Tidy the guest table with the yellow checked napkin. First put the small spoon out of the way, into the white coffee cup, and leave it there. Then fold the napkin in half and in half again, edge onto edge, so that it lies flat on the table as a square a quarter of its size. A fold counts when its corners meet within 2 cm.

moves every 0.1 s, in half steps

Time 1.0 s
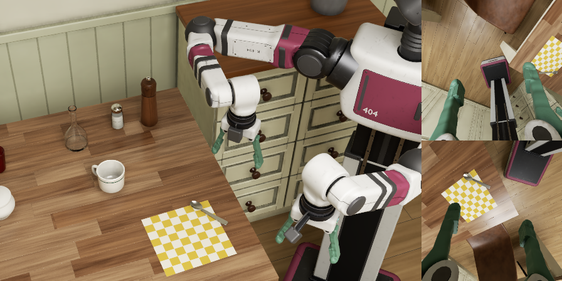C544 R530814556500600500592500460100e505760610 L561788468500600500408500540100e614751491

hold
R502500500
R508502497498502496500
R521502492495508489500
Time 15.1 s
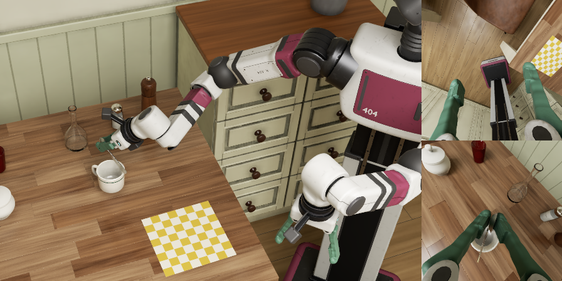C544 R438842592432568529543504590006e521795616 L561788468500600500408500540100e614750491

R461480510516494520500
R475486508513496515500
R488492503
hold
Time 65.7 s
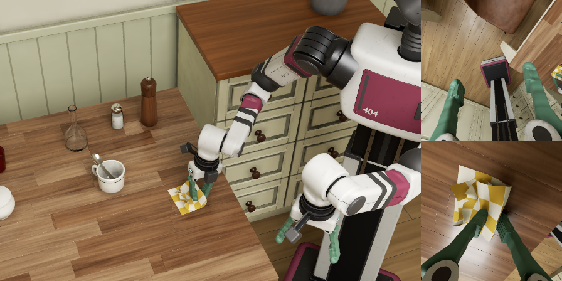C544 R508880580489599494587512547019e551809630 L561788468500600500408500540100e614750491

R510486505507500487500
R512482505505500486500
R515486507505500490500
R517492510505500492500
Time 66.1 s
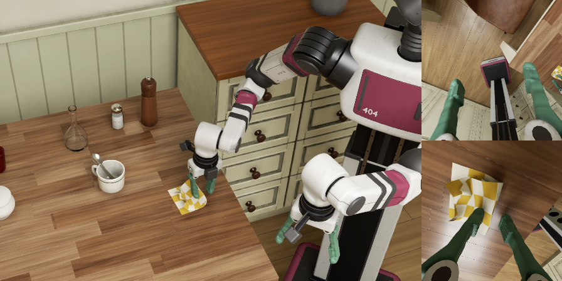C544 R511876581498600499588503547027e548806630 L561788468500600500408500540100e614750491

R517500512
R517506510
R515508507
R513510507
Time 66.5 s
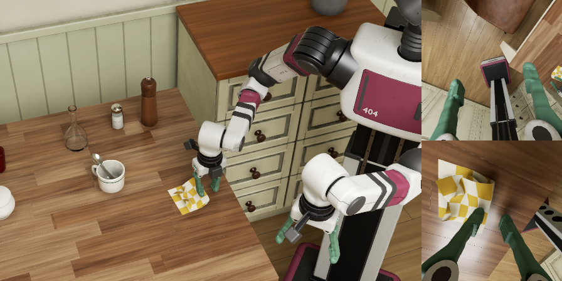C544 R514877583500600500588500547027e550806632 L561788468500600500408500540100e614750491

R510512505
R508510503
R504508500
R502506502
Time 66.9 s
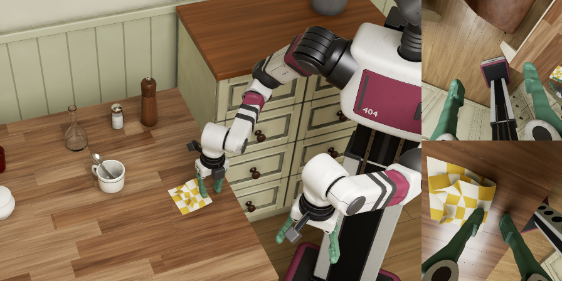C544 R516880584500600500588500547027e553808631 L561788468500600500408500540100e614750491

hold
R502498500
R502488500
R500474500500498500503
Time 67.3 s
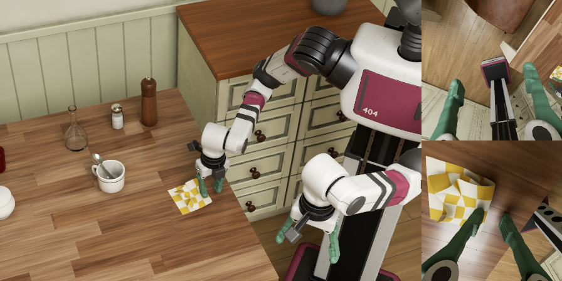C544 R516879584500600500588500547027e553807632 L561788468500600500408500540100e614750491

R496460500500488500500
R494456499500476498500
R488468497500454498500
R482484496500436500500
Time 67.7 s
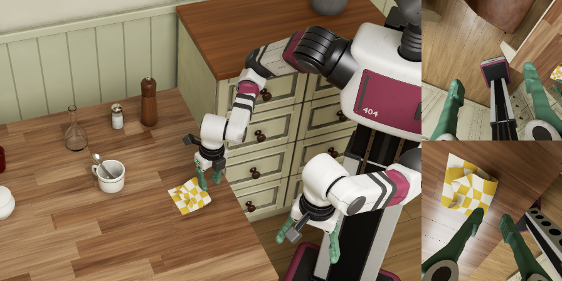C544 R514870584500600500577500564030e546801635 L561788468500600500408500540100e614750491

R480490494500428500500
R480492494500426500500
R482492494500426500500
R482490496500426500500
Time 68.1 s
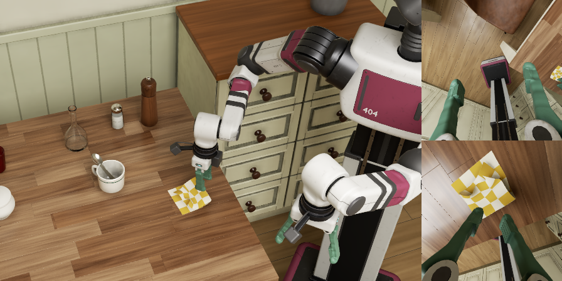C544 R511869583500600500537500593030e541798635 L561788468500600500408500540100e614750491

R480490496500426500500
R480490496500426500500
R482492494500430500500
R486492495500440500500
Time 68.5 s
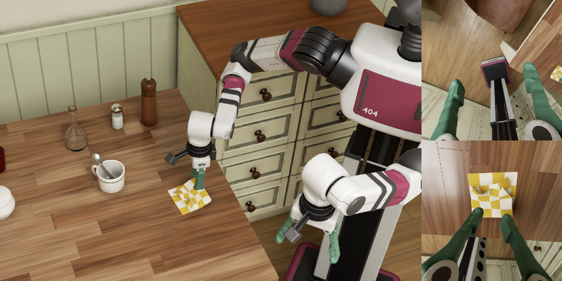C544 R506867582500600500475500597030e536795634 L561788468500600500408500540100e614750491

R488494497500456500500
R494496499498472500500
R498498500
R500500500500498500500
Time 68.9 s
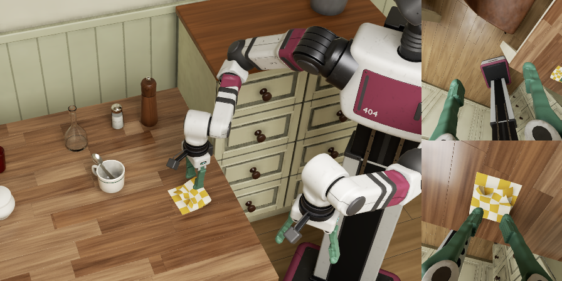C544 R504866582500600500453501588030e534794633 L561788468500600500408500540100e614750491

hold
hold
R500500500500512500500
R500502500500528500500
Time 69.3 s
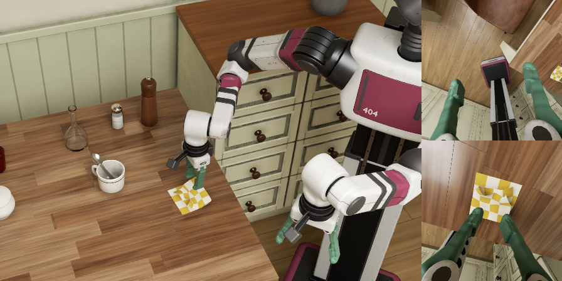C544 R504866581500600500456501590030e534794633 L561788468500600500408500540100e614750491

R498504500500550500500
R498506498500572500500
R498508498500586500500
R498508498502594500500
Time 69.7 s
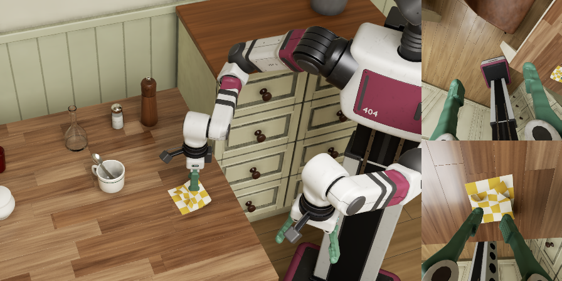C544 R504867581500600499506501600030e535795632 L561788468500600500408500540100e614750491

R496508498502598500500
R496508498500598500500
R498508498500598500500
R498508496500598500500
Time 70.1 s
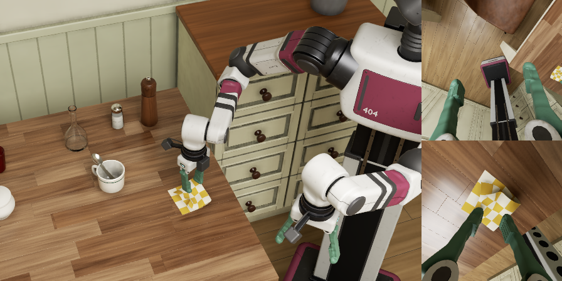C544 R503869581500600500573500569030e536798631 L561788468500600500408500540100e614750491

R498508498500596500500
R498508498500596500500
R496508496500596500500
R496508498500592500500
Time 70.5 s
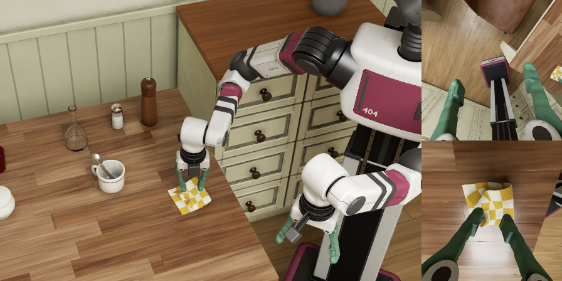C544 R502871580500600500600500501030e536800629 L561788468500600500408500540100e614750491

R498506500500576500500
R500508498500556500503
R500520500502532500500
R498532502502510500506
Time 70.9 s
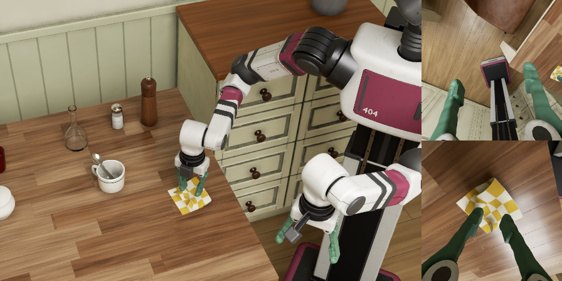C544 R502874580500600500591500458031e538802628 L561788468500600500408500540100e614750491

R496530502
R496522502
R498516500
R500512500
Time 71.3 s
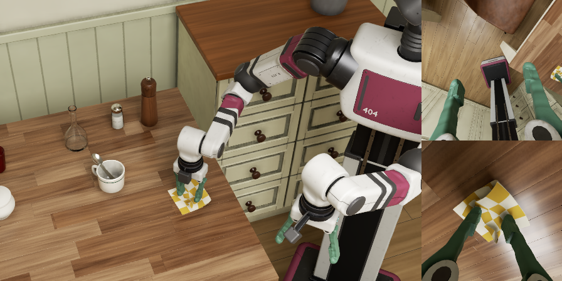C544 R501879580501600500591500458036e540806625 L561788468500600500408500540100e614750491

R500506500
R500502500500500502505
R498502502
R496502502500500500509
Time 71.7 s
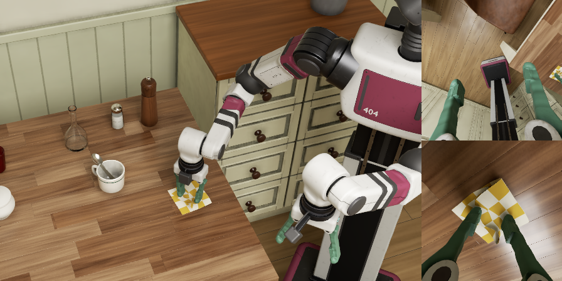C544 R501880580500600500591500458037e540807624 L561788468500600500408500540100e614750491

R494502503
R496502502500500500510
R496502502
R496502502500500500506
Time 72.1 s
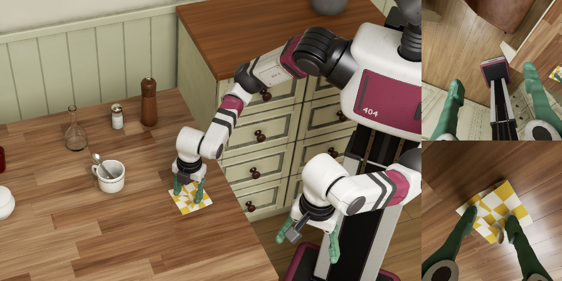C544 R500880580500600500591500458051e539806624 L561788468500600500408500540100e614750491

R496502502
R496502502500500500505
R496502504
R496502504500500500505
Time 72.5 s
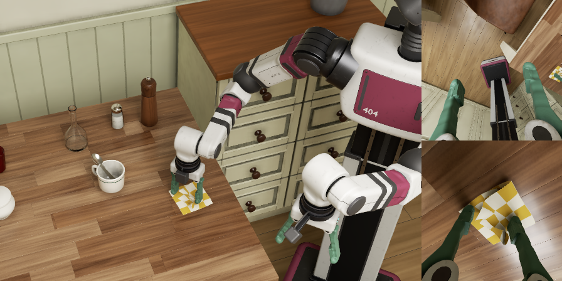C544 R499880581500600500591500458060e539805624 L561788468500600500408500540100e614750491

R496502504
R496502502
hold
hold
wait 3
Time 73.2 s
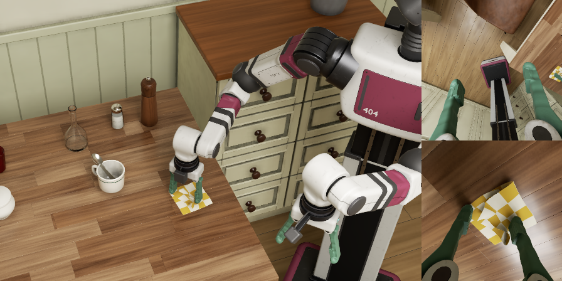C544 R498880581501600500591499458064e538805624 L561788468500600500408500540100e614750491

R498492502
R498482502
R500474500
R502474500500500500463
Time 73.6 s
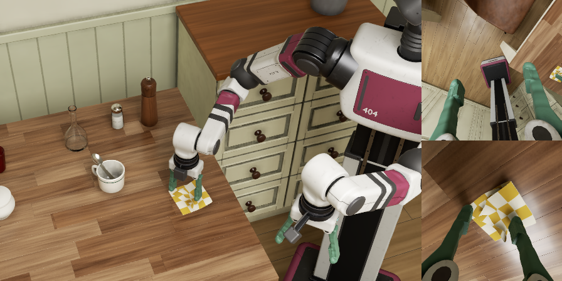C544 R498877581500600500591500458064e537803626 L561788468500600500408500540100e614750491

R504482502500494500500
R506494505500484500500
R511498507500470502500
R515500509500460502500
